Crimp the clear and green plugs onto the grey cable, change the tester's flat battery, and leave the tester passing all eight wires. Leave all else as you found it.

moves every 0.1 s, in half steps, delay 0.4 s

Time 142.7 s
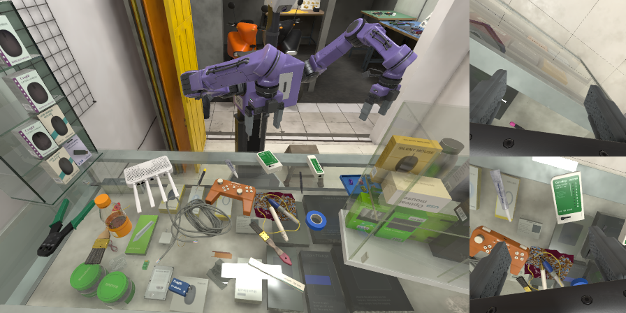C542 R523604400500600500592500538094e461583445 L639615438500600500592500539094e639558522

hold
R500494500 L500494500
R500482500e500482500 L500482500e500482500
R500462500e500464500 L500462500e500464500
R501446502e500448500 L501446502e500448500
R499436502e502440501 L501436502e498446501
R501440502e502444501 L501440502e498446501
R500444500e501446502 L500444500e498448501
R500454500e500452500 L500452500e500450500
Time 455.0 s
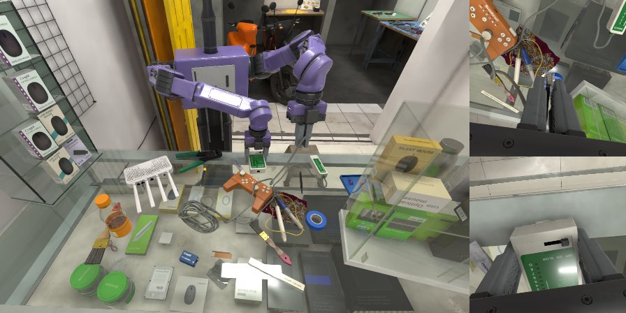C542 R521650412500600499600500506063e442577435 L550602375502598479599500511011e565558468

R497462488471488491500e469466500 L498498501
R493462483464488491500 L487490506506494500500
R493464483462486489500 L476480510511488503500
R494466485462486489500 L467472515516484504500
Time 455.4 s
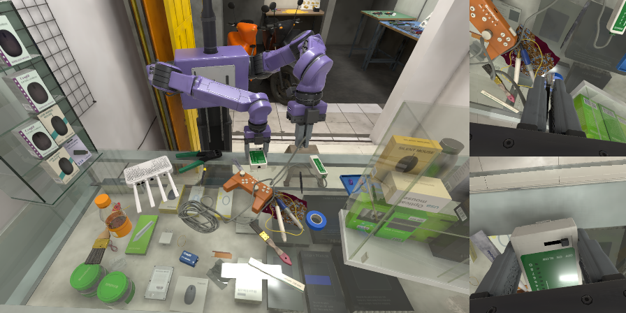C542 R521644411502600493600499508063e440572435 L550602375502598479599500511011e565558468

R494466487464486489500 L465470517516484504500
R494468487464488491500e473468509 L465470517516482504500
R494468485464488491500 L467470517516482504500
R496468485464488491500 L465470517516482504500
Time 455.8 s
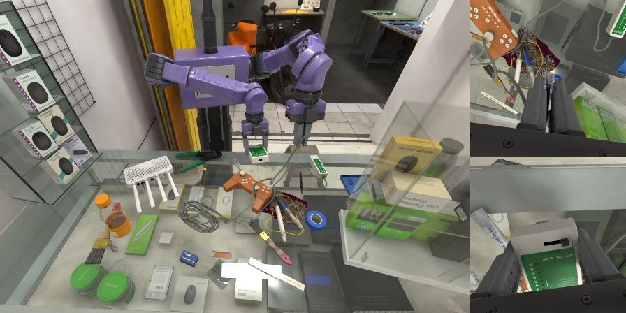C542 R520638409509596473599496517063e434565436 L548600376502598482599500515011e563557467

R496466485464486491500 L465470517516484504500
R494466487467486492500 L465472517516484504500
R495466489466488490500e480478509 L467474517516484504500
R495466489464488491500 L469478516514484505500
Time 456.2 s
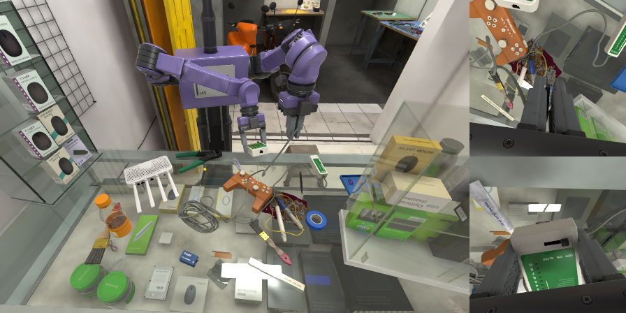C542 R519632406518587453596494526063e430559438 L542595379501600492597501525011e555556464

R494466487464488491500 L473484513512486505500
R497464488464486491500 L474490513509490504500
R497466490467488492500 L475496515509492502500
R498476494478492493500 L475504515506494500500
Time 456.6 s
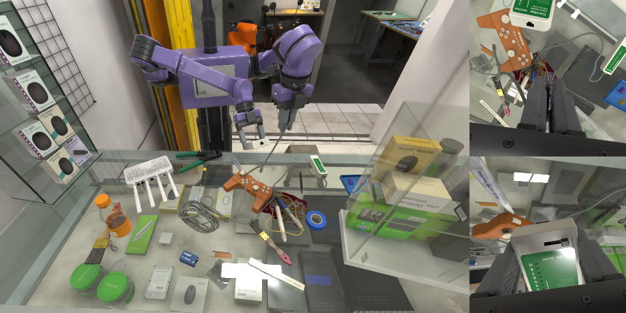C542 R518626404527574438594496535063e426553440 L536590382499600502594501535011e547557461

R498490499489496497500 L477510516504496501500
L479516516502498501500
R500500500 L481518515
L481520513
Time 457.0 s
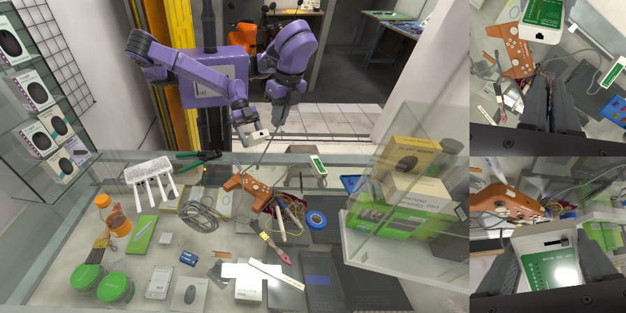C542 R518620401536557426590499543063e423550442 L531587384496600508591500542011e542558459

L481520513
L481522513e523494510
L483520513
L488514509
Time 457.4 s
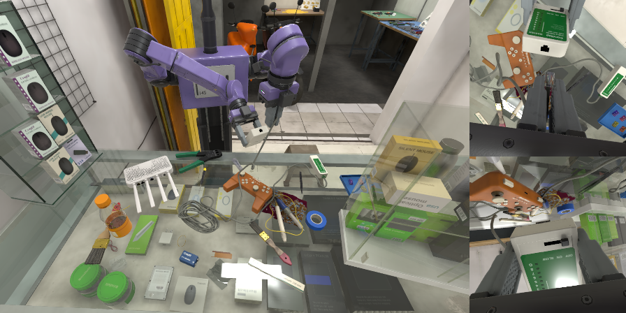C542 R517618401538553424589500545063e422550442 L527590387496599510590500544011e545556461

hold
hold
hold
hold
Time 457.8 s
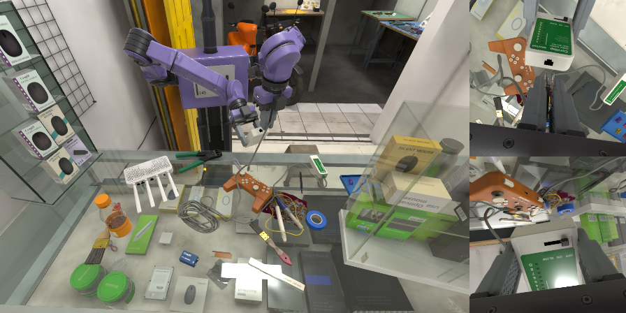C542 R517618401538553424589500545063e422550442 L524594389495599510590500544011e548554463

hold
R501498502
hold
L498498501
R499498502
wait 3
L501504502515502500500
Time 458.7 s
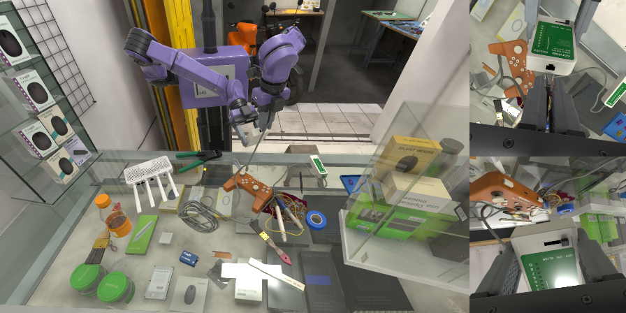C542 R518618401538553424589500545063e422550442 L523595389495599510590500544011e549554464

L500506506529506499500
L499510504537510499500
L496508501527510499500e403570455
L496504499512508499500e436546476
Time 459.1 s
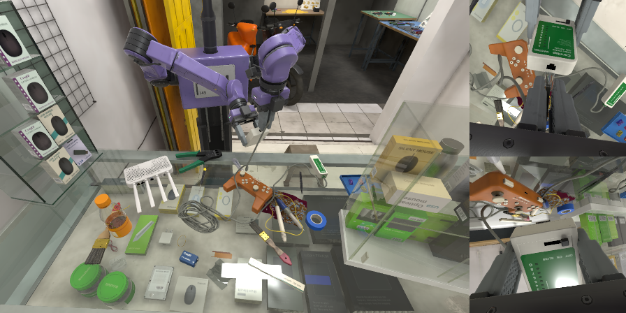C542 R517618401538553424589500545063e422550442 L523595390495599510590500544011e549554464

hold
L500500506
L502504506
L499508504
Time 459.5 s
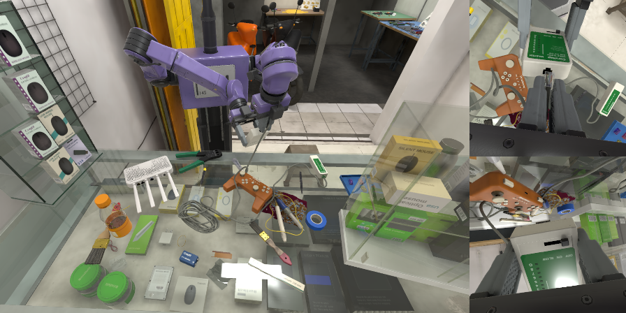C542 R517618401538553424589500545063e422550442 L523596390496596529592492539011e535564456

L498508501
L498508499
L497506497
L499506496
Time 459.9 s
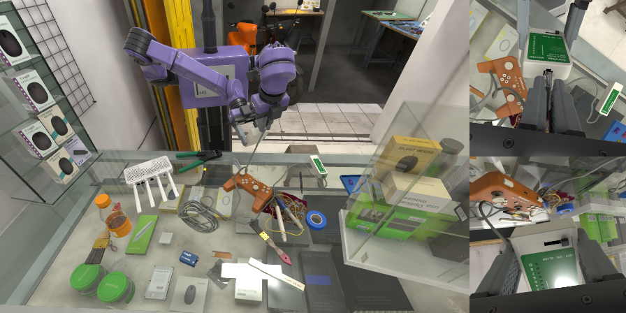C542 R517618401538553424589500545063e422550442 L523596391497596529592492538011e532566455

L497504497
hold
hold
hold
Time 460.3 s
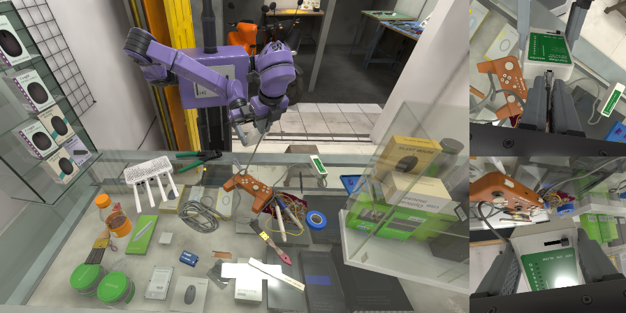C542 R517618401538553424589500545063e422550442 L522598390497596529592492537011e534564456

L497498503494496502500
L499500502488494501500e533438533
L499500502482492501500
L501500504480494501500
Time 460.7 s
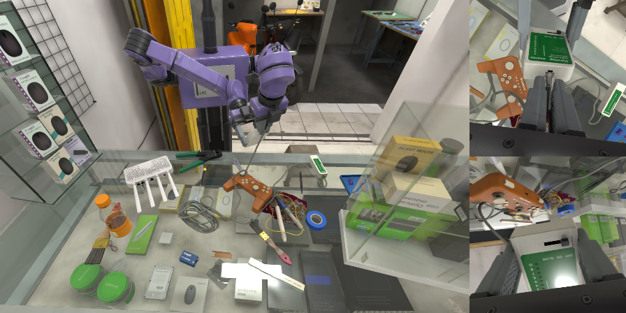C542 R517618401538553424590499544063e422550442 L522598390497596529592491537011e533565455

L501500504480494501500
L499500504480494501500
L499500504480492501500
L500500506482494501500
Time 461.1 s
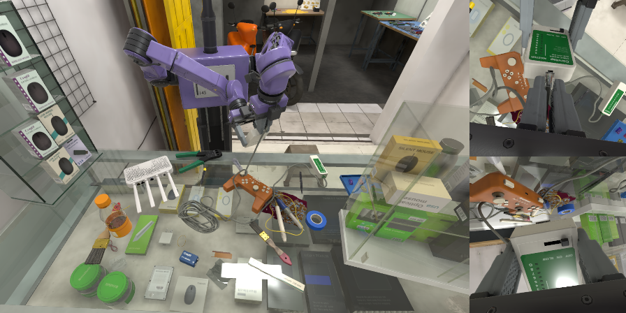C542 R517618401538553424590499544063e422550442 L522598390496597522591494541011e537557459

L498502507488496501500
L498504509494498502500
L496508509
L494512508
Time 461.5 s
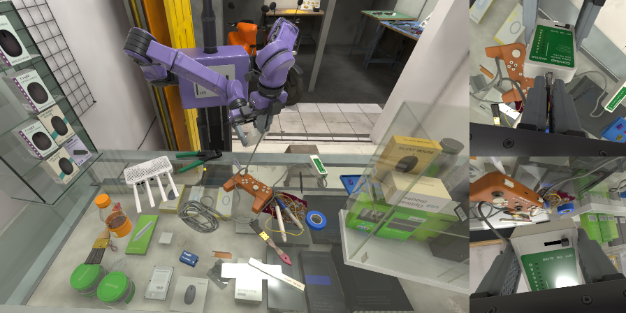C542 R517618401538553424590499545063e422550442 L522598391496599509589500545011e543547467

L494516510
L492516510
L494514510
hold
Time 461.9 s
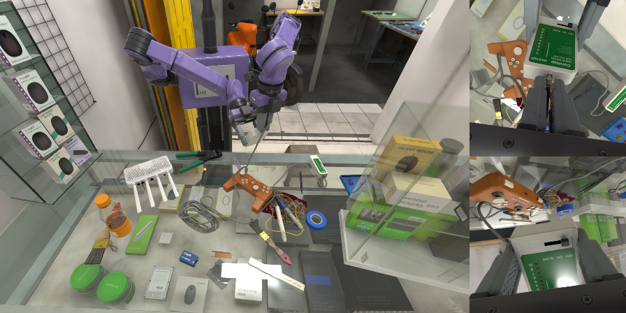C542 R517618402538553424589500545063e422550442 L522599392495600504589502546011e545543471

L495508505
hold
hold
L498500501
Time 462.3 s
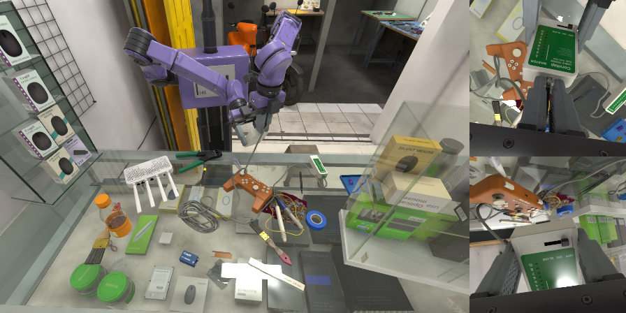C542 R517619402538553424589500545063e422550442 L522600393496600504589502546011e546543472

L501494496502500501510
L503494495502500501508
L503496497
hold
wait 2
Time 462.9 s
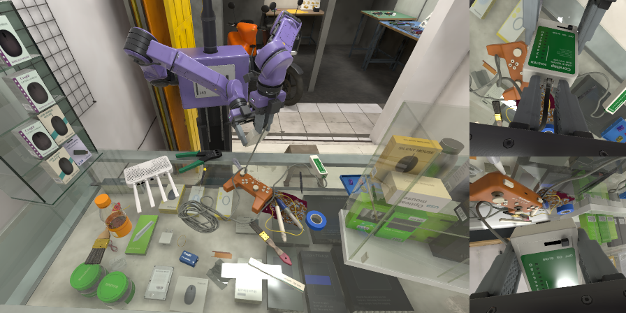C542 R517618401538553424589500545063e422550442 L522599392495600505589502546021e546543471

hold
R500500500
hold
L501498496
L500498494
L500498494
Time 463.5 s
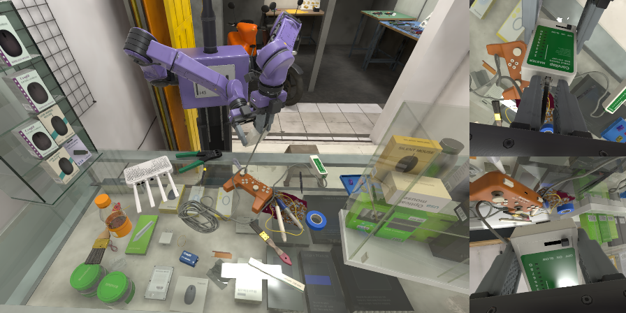C542 R517618401538553424589500545063e422550442 L522599392495600505589502546019e546544471

hold
hold
L500500500
hold
L500500500500500500482
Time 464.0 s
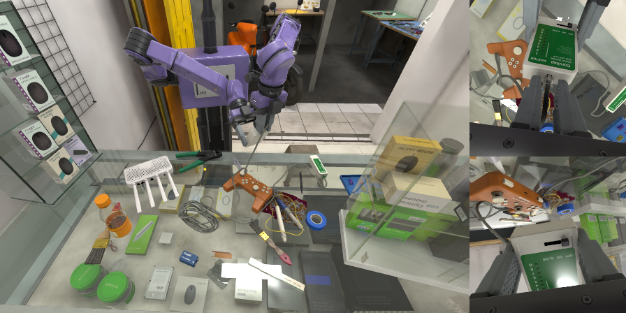C542 R517618401538553424589500545063e422550442 L522599391495600505589502546019e545544470

hold
hold
hold
hold
hold
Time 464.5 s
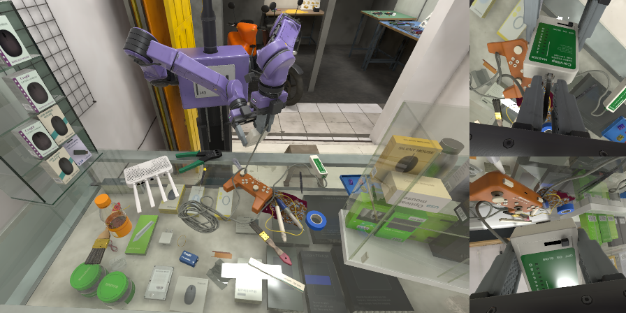C542 R517618401538553424589500545063e422550442 L522599391495600505589502546011e545545470

L499504504
L496510507
L494516510
L494518510
L493520512
L493522512
L493520512
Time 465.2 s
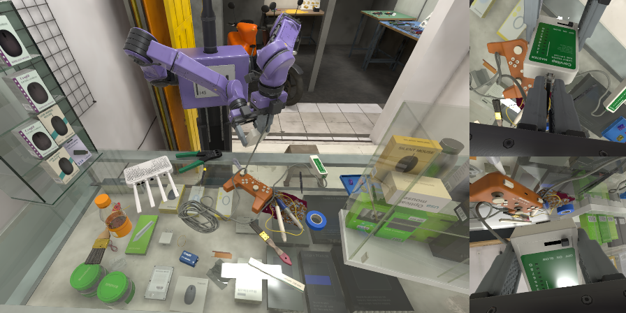C542 R517619401538553424589500545063e422550442 L522599391495600505589502546011e545544470

hold
hold
hold
L496506501
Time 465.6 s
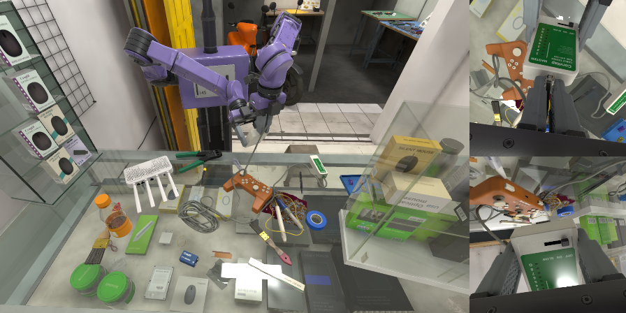C542 R517619402538553425589500545063e422550442 L522601393495600504589502546011e546543471

L499500498
L500492494
L502490493
L502490493
hold
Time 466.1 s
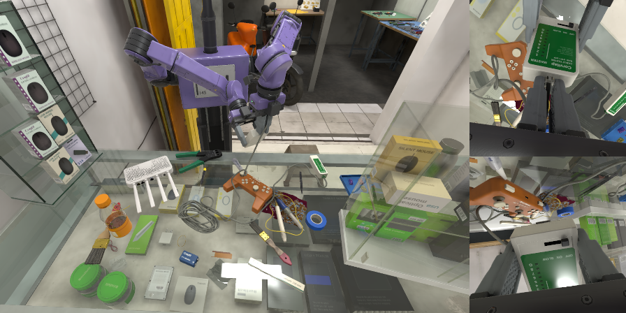C542 R517620402538553425589500545063e422550442 L522601393495600504589502546011e546543472

hold
hold
L501500502
L499502502500500500520e506502500
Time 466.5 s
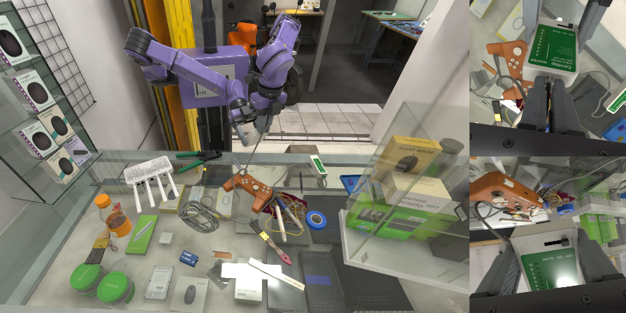C542 R517618401538553424589500545063e422550442 L522600391495600506589502546011e545544470

Le506504500
hold
hold
L500500500
hold
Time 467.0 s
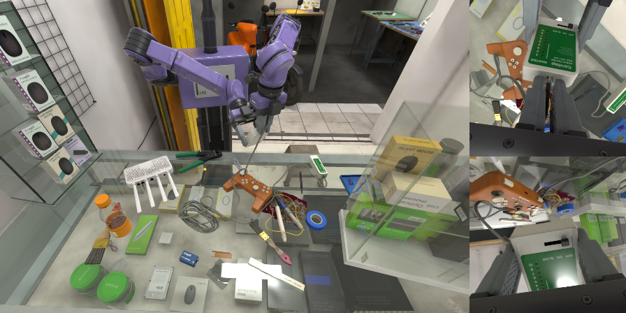C542 R517618401538553424589500545063e422550442 L522600392495600506589502546028e545544470

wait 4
L495480512
L491460521
L495442526
L503436526
L525436522
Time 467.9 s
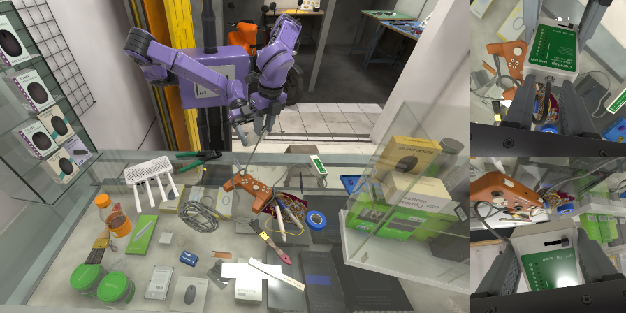C542 R517618401538553424589500545063e422550442 L522600392495600506589502546031e546545470

L545444521500500500500
L569472525
L583504534500500500530e560488540
R503506503509504504500 L593528540498502499500e575490549
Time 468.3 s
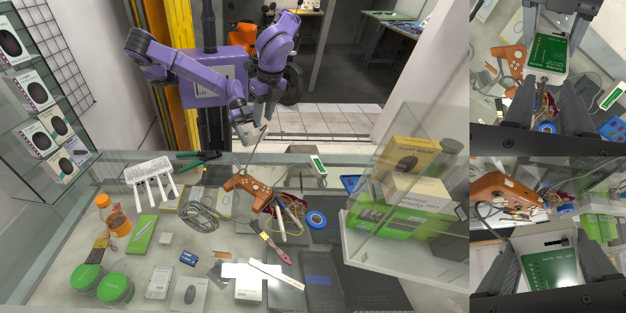C542 R517618401538553424589500545063e422550442 L522589396495600505589502546031e546541475

R505512505520508505500 L598538542495506497500e580494553
R506516507529512507500 L603544537490512494500
R506518507531512508500 L606546532483518492500
R506518507531510508500e512516491 L604546526479522491500
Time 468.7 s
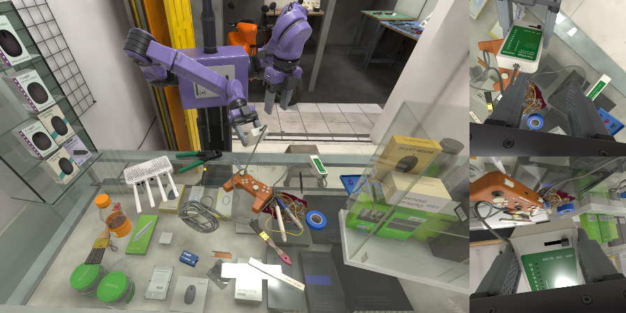C542 R517618401538553424589500545063e422550442 L534586401495600505589502546060e551538479

R506516507531510508500e511520489 L604546526479522489500
R506516507529510507500 L604546526479524489500
R504516507529512507500 L600544525480522489500e577540565
R506516507529512507500 L569530517486516493500
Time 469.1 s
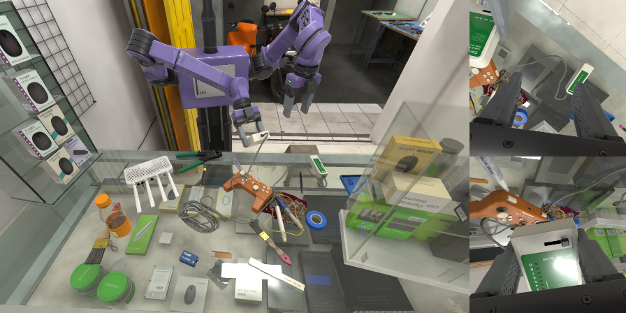C542 R518622402529569434593497537063e425551441 L555595408499600496593502537061e570539493

R504516509531512508500
R504518509536512509500
R503520510538514511500
R504522509538514511500e532538489
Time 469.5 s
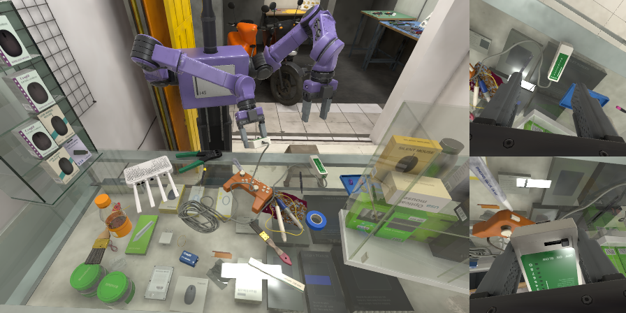C542 R519624403523580444595495531063e427554440 L571602412503599485597501525061e580543502

R507522513537514509500
R507522513533512508500
R507520513529510507500
R504522514525508508500
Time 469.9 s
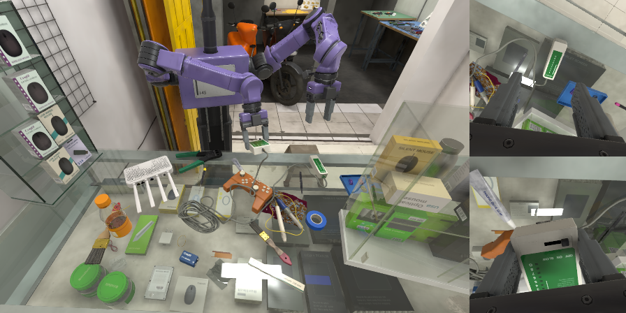C542 R520628405513591462597495522063e431558439 L573603412503598483597501523061e584545505

R501522512522508507500
R499526513518508506500
R500530515516508504500
R499540519518506504500
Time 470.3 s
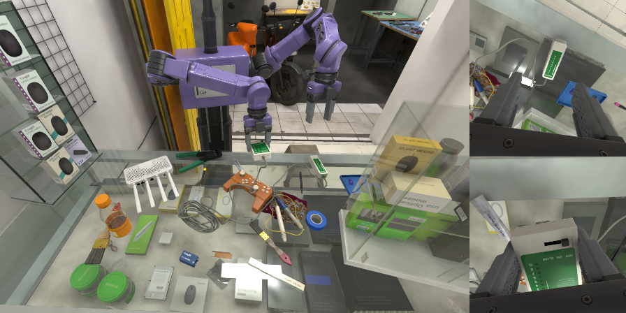C542 R522633407505598482599497513063e438565437 L573603412503598483597501523061e584545505

R499546521518506504500e512536491
R498536515513504503500
R498518509507504502500
hold
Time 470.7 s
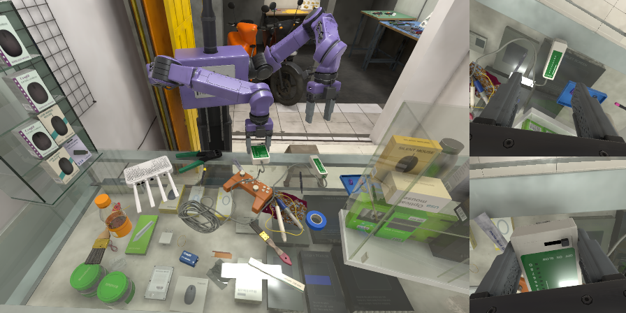C542 R522637409502600492600499509063e441568437 L573603412504598483597501523061e584545505

hold
R500498500
hold
hold
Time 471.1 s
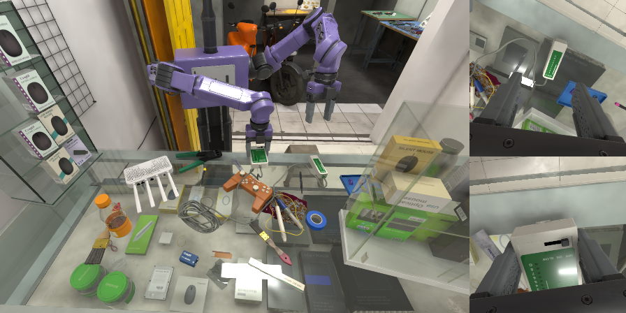C542 R522643412500600499600500506063e442573436 L573603412503598483597501523061e584545504

hold
hold
R499518504
R500536506
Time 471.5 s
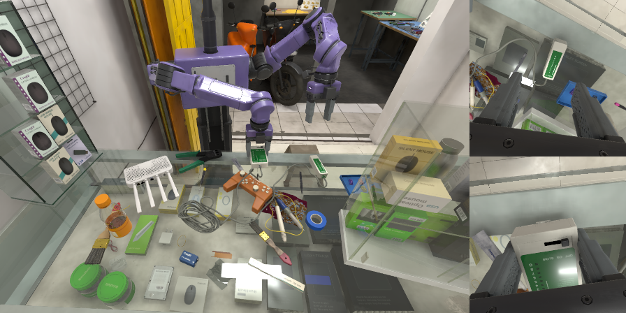C542 R522643412500600499600500506063e442573436 L573603412503598483597501523061e584545504

R500546506
R499538504
R499522504
hold
R498502501
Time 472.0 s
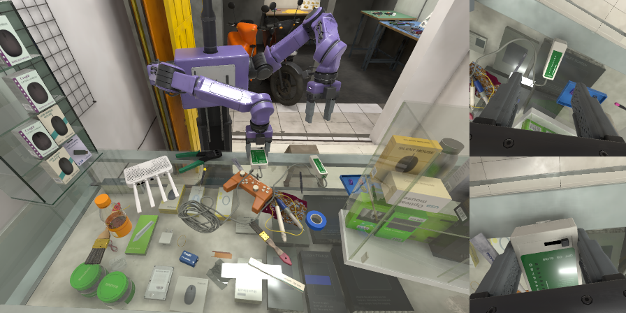C542 R522645412500600499600500506063e443574436 L573603412503598483597501523061e584545504

hold
hold
R499502498500500500523
hold
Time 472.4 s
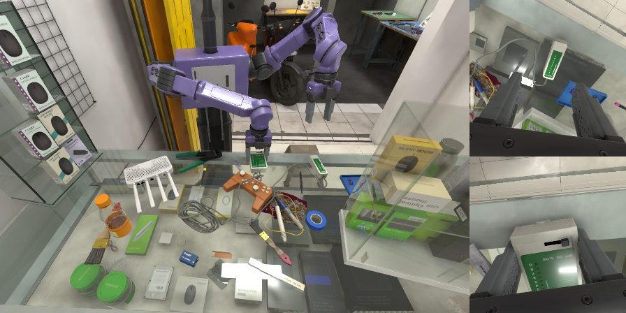C542 R522650413500600499600500506063e443576435 L573603412504598483597501523061e584545504

hold
hold
hold
hold
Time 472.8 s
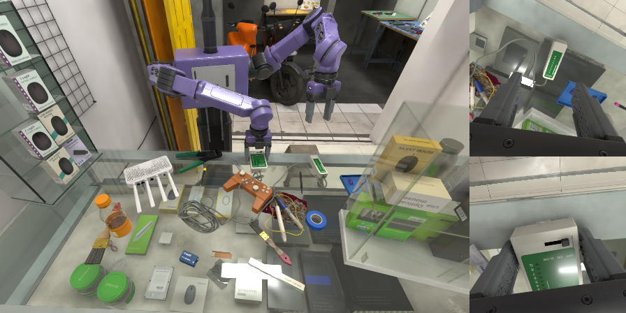C542 R522650413500600499600500506085e443576435 L573603412503598483597501523061e584545504

R498488507500498492500
R496476516502496485500
R493466520503496479500e443480482
R493464522503496479500e444486484 L498498501499500498500
R496474516502498485500e460490490
R498488509502498493478
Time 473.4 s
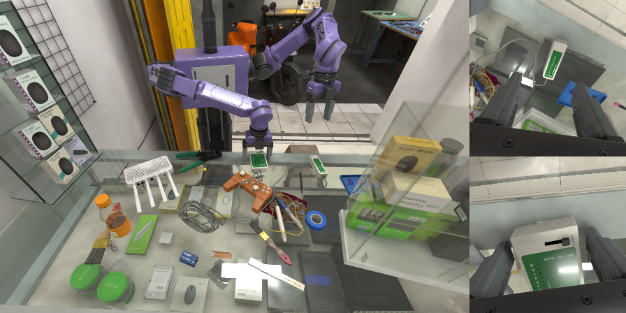C542 R522650413503600499600498506086e440574435 L573603412503598483597501523061e584545504

R501500502
R502506499500500500500
hold
hold
